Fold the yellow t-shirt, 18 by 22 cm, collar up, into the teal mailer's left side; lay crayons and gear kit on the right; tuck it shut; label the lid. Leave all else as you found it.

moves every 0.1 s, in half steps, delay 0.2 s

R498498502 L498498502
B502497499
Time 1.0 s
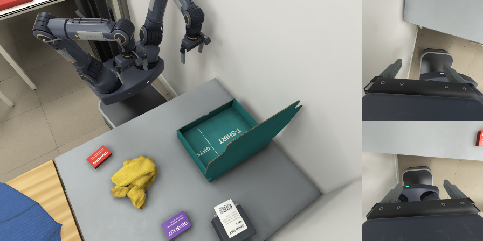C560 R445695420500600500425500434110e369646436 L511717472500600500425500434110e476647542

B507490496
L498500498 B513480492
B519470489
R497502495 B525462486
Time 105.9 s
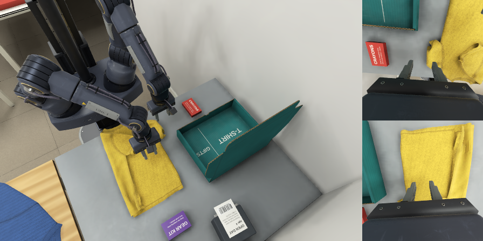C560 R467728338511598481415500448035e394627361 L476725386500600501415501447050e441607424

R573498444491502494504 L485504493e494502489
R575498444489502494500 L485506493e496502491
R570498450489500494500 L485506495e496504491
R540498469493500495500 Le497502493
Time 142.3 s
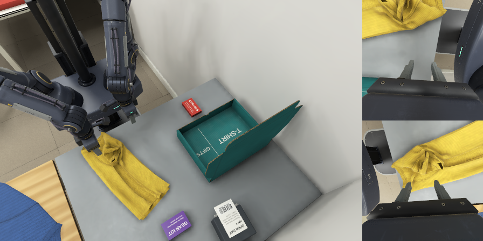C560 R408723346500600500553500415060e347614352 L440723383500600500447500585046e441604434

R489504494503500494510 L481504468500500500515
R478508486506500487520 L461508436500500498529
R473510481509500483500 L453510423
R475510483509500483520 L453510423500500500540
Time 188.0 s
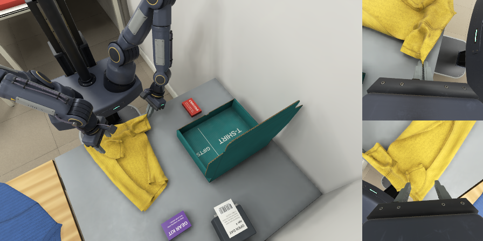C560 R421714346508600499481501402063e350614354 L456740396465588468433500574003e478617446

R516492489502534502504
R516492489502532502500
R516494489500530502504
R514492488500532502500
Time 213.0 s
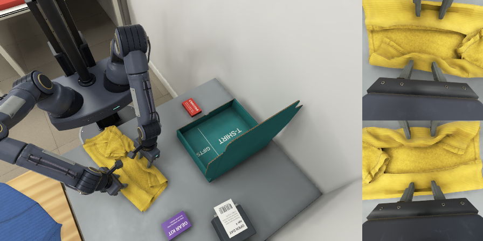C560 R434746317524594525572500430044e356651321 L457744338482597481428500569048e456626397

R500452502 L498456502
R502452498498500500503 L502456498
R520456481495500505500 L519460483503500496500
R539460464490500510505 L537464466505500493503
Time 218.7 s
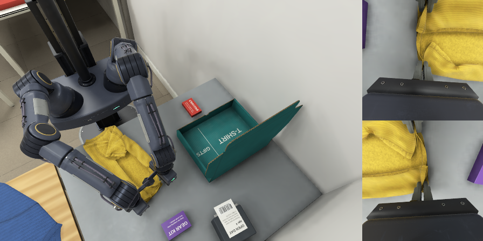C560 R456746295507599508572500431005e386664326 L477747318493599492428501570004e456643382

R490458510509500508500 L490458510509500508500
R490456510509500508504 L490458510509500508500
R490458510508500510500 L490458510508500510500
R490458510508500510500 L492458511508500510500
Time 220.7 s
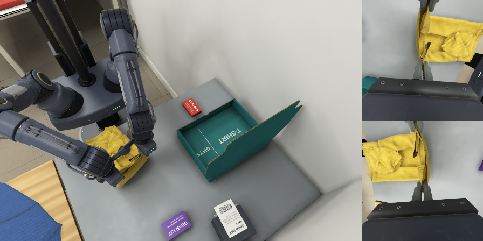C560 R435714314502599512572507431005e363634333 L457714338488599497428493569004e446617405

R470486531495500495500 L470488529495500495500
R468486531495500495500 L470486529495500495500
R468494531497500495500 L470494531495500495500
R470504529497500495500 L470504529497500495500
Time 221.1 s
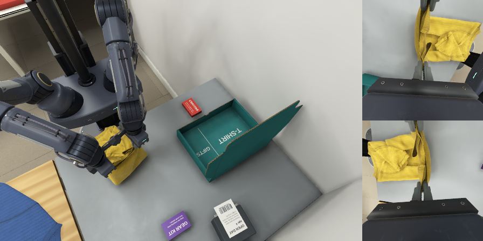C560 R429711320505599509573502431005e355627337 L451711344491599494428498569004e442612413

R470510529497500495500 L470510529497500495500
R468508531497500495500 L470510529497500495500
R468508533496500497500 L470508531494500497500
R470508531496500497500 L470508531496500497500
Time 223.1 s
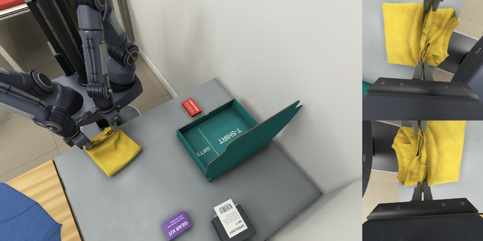C560 R398730350517599498572486432005e336614354 L421730372503598483429514569004e422606425

R490522512 L492522513
R497506508 L497506506
hold
hold
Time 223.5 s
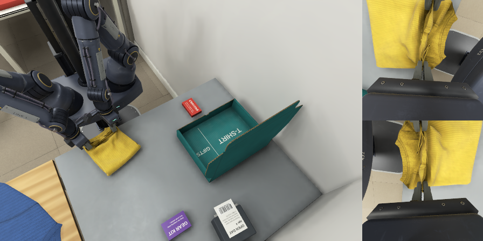C560 R395738353517599498572487432005e340616351 L418738375503598483429514569004e418609419

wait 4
R500500502 L500500502
R495506505 L495506507
R492510509500500500510 L492512511500500500510
R490508510502500500505 L490508510500500502506
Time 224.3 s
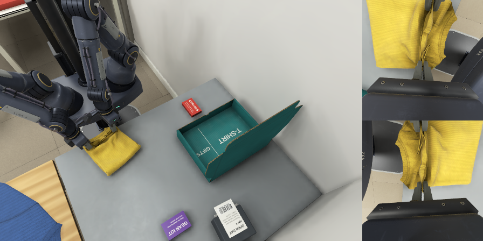C560 R395738353517599498572487432005e340616351 L418738375503598483429514569004e418609418

R492502511504500503515 L492502511503500505516
R492498511503500505500 L492500509503500505500
R494498509503500505515 L493500507503500505516
R492500509505500505500 L492498509505500505500
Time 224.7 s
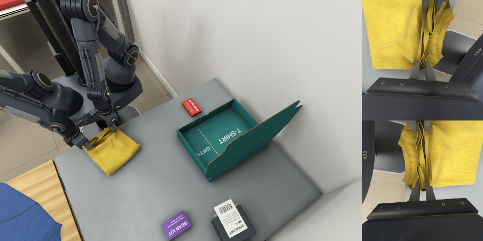C560 R393739355516599500572488432015e340616350 L416740377501599484429512569014e418610417

R492500509505500505512 L494498509505500505504
R490496510505500505500 L492496511505500505500
R490492512505500505500 L489492514505500505500
R487490514505500507500 L487490514505500507500
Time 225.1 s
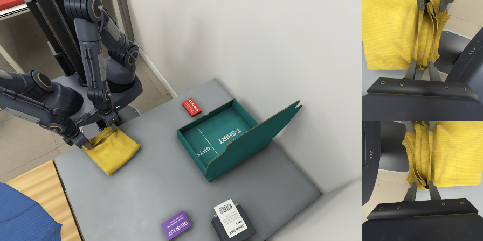C560 R391739356512599503572493431031e340617349 L415740378498599487428508569031e421610417

R490488512505500507505 L490488512505500507505
R500476502 L499476504
R512460492502500502504 L507462493502500500504
R515452486 L512454488
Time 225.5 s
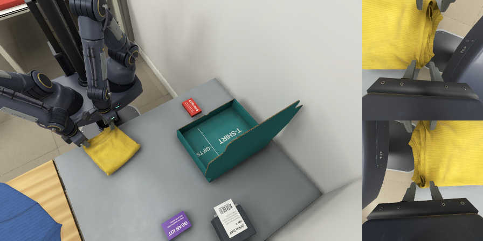C560 R389737359508599507573499431036e337617350 L412738381493599491428501569036e425609418

R517456485502500500504 L517456485502500500504
R531472473503500496500 L529472475505500495500
R544490461505500495504 L541490463510500490504
R549498454505500495500 L549498454515500486500e481516456
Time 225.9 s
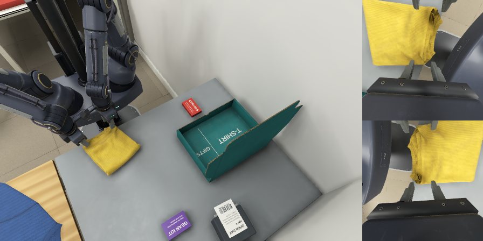C560 R392728356507599508573501431044e333614355 L415729378493599493428500569044e429606425

R549498454505500495504 L549498456515500486504
R547498455505500493500 L546496457513500486500
R549496456505500493504 L547496455513500486504
R549496456505500495500 L547496455513500486500
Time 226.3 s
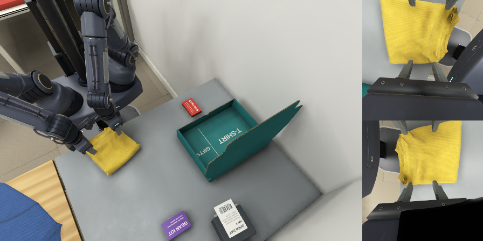C560 R402727346510599512573501431052e336619347 L425728369502600502428500569052e427609418

R550496456505500495504 L549496456513500486504
R549498456505502493500 L549496456513500486500
R544498459505502493500 L544496459513500486500
R527498474503500496500 L529498477508500491500
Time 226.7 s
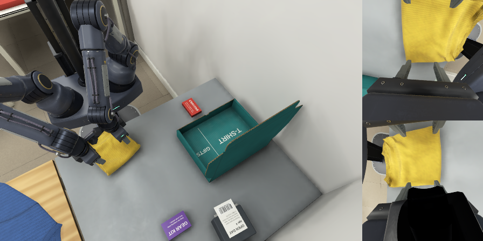C560 R412727336515598517573501431060e341625339 L435727359512599512428500569060e425614408

hold
hold
hold
R506516499500500500494 L506516499500500500494
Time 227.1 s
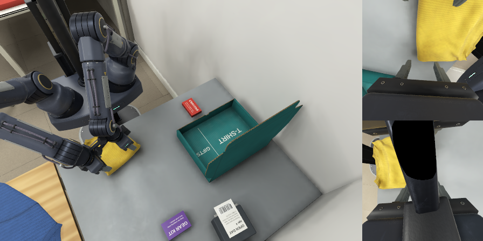C560 R419726330518597519572500431060e343629335 L441727353518597519428500569060e425618401

R515532497 L515532497
R518540493 L517538497
R515536495498502500494 L516536499
R508530499498502500494 L510530500500500500494
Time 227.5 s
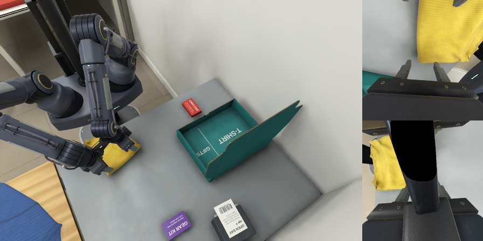C560 R420730329518597519572501431055e345631333 L443730353518597519428500569060e425620399

R504522501 L504522501
R500518502 L500518502e492512488
R500518502 L500518502
R500520502 L500518502
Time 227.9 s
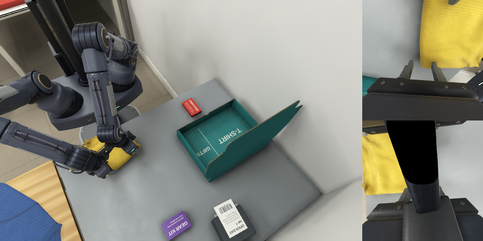C560 R422737328518597519572500431048e349635330 L445737352518597519428500569048e426623395

R500518502 L500520502
R500518502 L500520502
R500518502 L500518502
R500520502 L500520502
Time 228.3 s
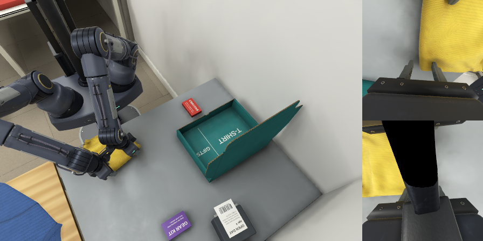C560 R422741328518597519572500431048e350637329 L445741352518597519428500569048e425626392

R500518502 L502518502
L502512502
R500506502
hold
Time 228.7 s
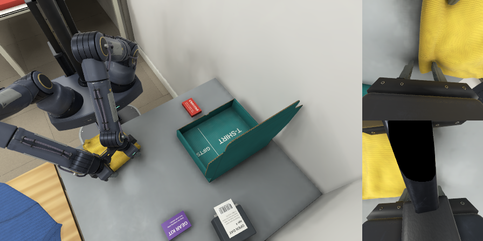C560 R422745328518597519572500430049e352639327 L445745352518597519428500569048e425628390

hold
hold
R502506502498500500495 L502506502498500498495
hold
hold
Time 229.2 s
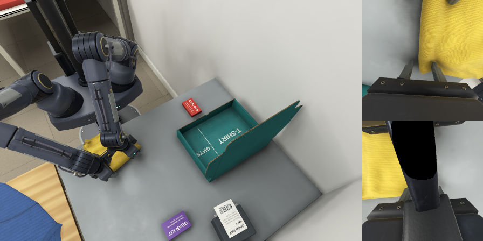C560 R422745328518597519572500430048e352639327 L445745352517597519428499569048e425628390

R500506502500500498500
R500506502500500498495 L502506500498500500495
L500506502
R497506504498500498495 L497506504498500498495
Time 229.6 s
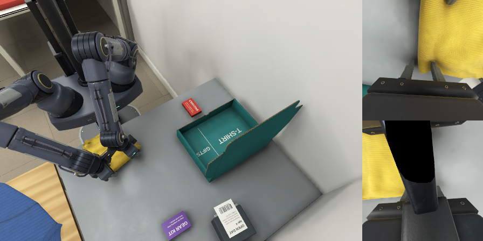C560 R422745329517597519572501430044e352639327 L445745352518597519428499569044e425628390

R495506507 L495506507
R494506509498500500495 L495506507498500498495
R492506511498500500500 L494506509
R492506509498500500495 L494506509498500500495
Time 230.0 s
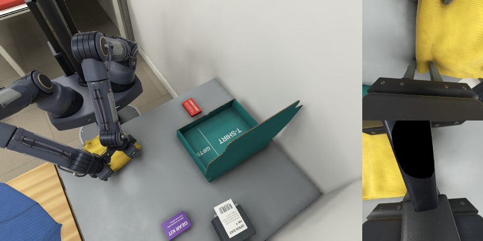C560 R421745329518596519572500430034e351639327 L444745353518597519428499569034e425628390

R490506510 L492506511
R492506511500500500495 L492506511500500500495
R490506510 L492506513
R490506510500498500495 L492506511500500500495
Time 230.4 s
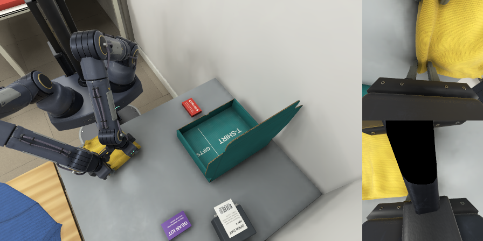C560 R420745330518597518572500430025e351638328 L443745354518597518428500569025e424627391

R492506511 L492506511
R494506509500500500495 L494506509500500498495
R495506507
R497506506500500500496 L499506506500500500496
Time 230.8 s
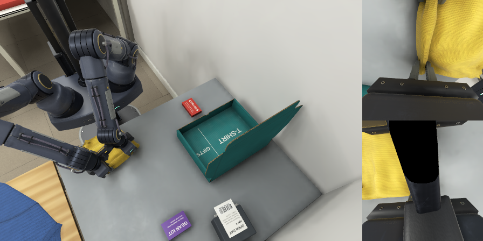C560 R419745332518597518572500431017e350637329 L441745355518597519428500569016e423627392

R497506504
R497506504500500500497
hold
L499506504500500500497
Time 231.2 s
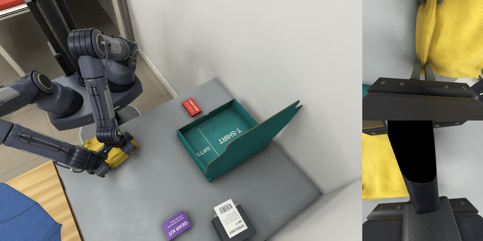C560 R418745332518597518572499431012e350637329 L441745356518597518428500569011e422626392

R497506504500500502497
R497498504 L499498506500500500497
R497486506 L499486506
R495474507 L497474506
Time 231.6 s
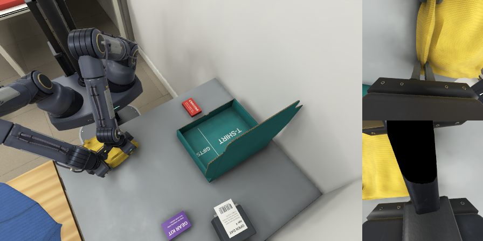C560 R418745332518597518572499430009e350637329 L441745356518597518428500569009e422626392

R495468507500500500497 L497468506
R497466506 L497466508
R499468504 L497468506
R497466504 L497468504
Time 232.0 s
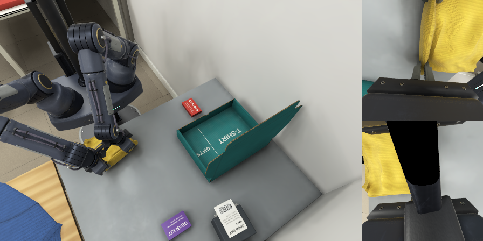C560 R417740333518597518572500430007e347634331 L440740356518597518428500569009e423623395

R497468504 L497468504
R495464507 L495464507
R492458511 L492458513e493480527
R487454514 L489454514
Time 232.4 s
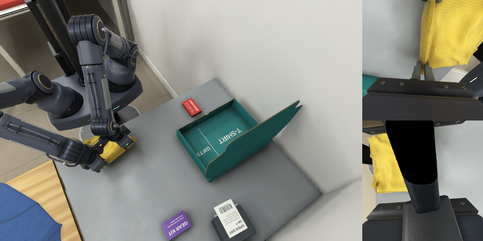C560 R417733333518597518572500430007e345630334 L439733357518597518428500569009e423620400

R487454514 L487454514
R487454514 L487454514
R487454514e476484520 L487456514
R489454514e476484522 L487454514
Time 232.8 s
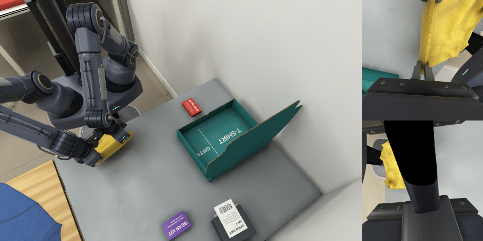C560 R414723336518597518572500430007e340625340 L437723360518597518428500569009e422615407

R487456514 L489454514
R489454514 L489454514
R490450512 L490452512
R490450512 L490450512
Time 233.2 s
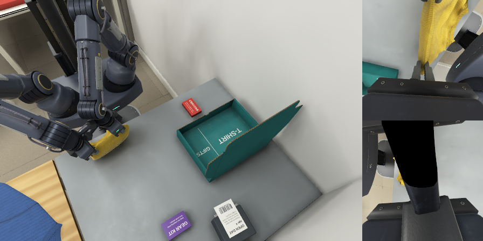C560 R412713338518597518572500430007e335620345 L434713362518597518428500569009e423611414

R490452512 L490452512
R490450512 L490450512
R490450512 L490452512
R490450512 L490450512
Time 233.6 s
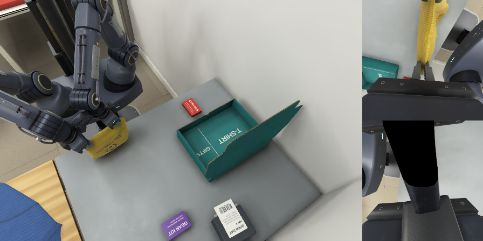C560 R409703341518597518572500430007e331616353 L432703364518597518428500569009e425607421

R492452513 L490452512e500492524
R503452509498502498500 L505454505498504498500
R518454501497510495500 L526456492497512495500
R529458499495516495500 L539456485495516495500
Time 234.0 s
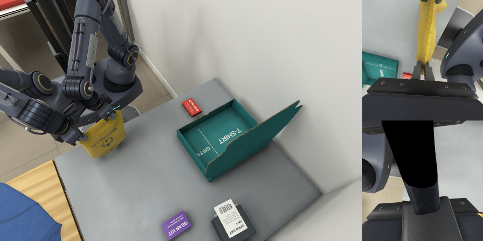C560 R407692343518597518572499430007e328613360 L430692367518597518428501569009e426605427

R533456498493516495500 L544456483493516495500
R533456500493516495500 L543456485493516495500
R533458498493516495500 L542458483493516493500
R533456498491516492500 L544456481491516492500
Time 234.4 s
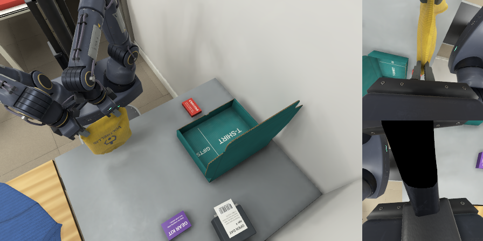C560 R413682342524596512564494423007e328611363 L438682363523597512436506577009e429604431

R531458497493516493500 L542458483493516495500
R522466500495512495500 L530466489495512495500
R510486502 L513486496
hold
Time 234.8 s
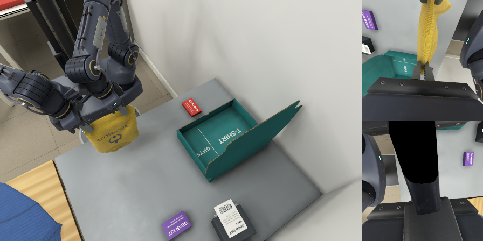C560 R420673341529596503554487417007e329610364 L447673359528596503446513583009e433604434

hold
hold
hold
hold
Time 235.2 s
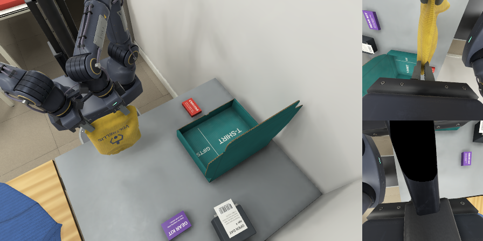C560 R421673341529596503553486416007e330610364 L448673358529596503447514584009e434604434

hold
L499500504
hold
hold
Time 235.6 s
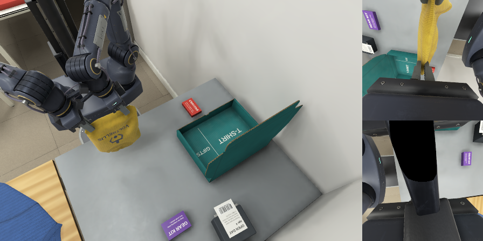C560 R421673341529596503553486416007e330610364 L448673359529596503447514584009e434604434

hold
hold
hold
hold
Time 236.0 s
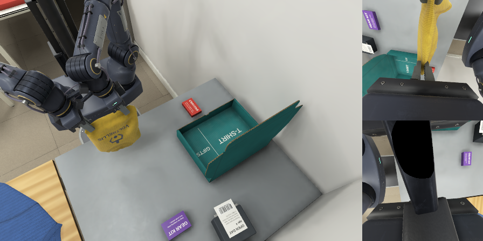C560 R421673341529596503553486416007e330610364 L448673359529596503447514584009e434603434

hold
hold
hold
hold
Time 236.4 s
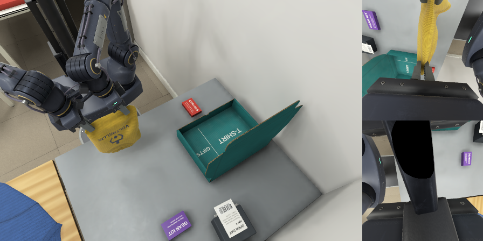C560 R421673341529596503553486416007e330610364 L448673359529596503447514584009e434603434

hold
hold
hold
hold
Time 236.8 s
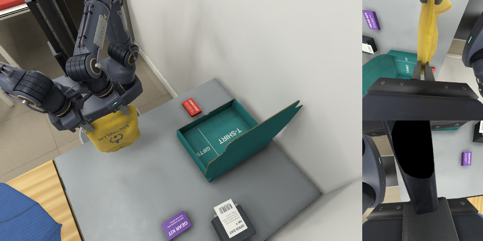C560 R421673341529596503553486416007e330610364 L448673359529596503447514584009e434603434

hold
hold
hold
hold
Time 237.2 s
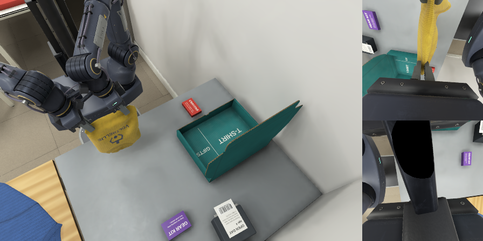C560 R421673341529596503553486416007e330610364 L448673359529596503447514584009e434603434

hold
hold
hold
hold
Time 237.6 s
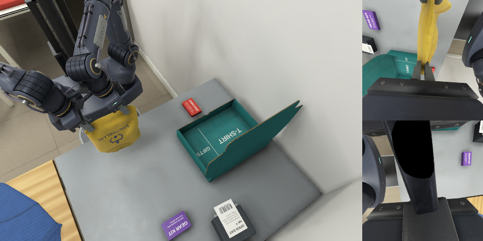C560 R421673341529596503553486416007e330610364 L448673359529596503447514584009e434603434

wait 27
B501504500
B503514500
B507527500
B510540500
B513551500
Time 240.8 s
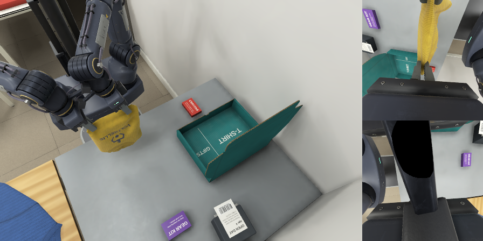C560 R424673342530595503553486416007e332610365 L451673360530595503447514584009e436603435

B514555500
L498498502 B515556499
B513552499
B511546500
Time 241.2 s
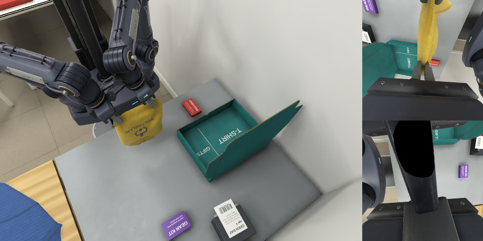C560 R447673350529596503553486416007e352610371 L474673367529596503447514584009e456603442

B509535500
B506521500
hold
hold
